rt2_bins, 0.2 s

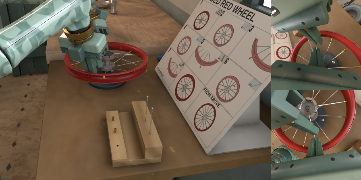R 536 132 76, 4 34 -94, 99 -11 0, 3. L 541 168 80, 43 -50 -75, -78 22 -59, 0. Base. Camera 806 -489 406, -19 84 -50, 97 24 3

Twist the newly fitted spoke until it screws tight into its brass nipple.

0 128 128 128 128 128 128 255 128 128 129 126 109 124 220 128 128 128
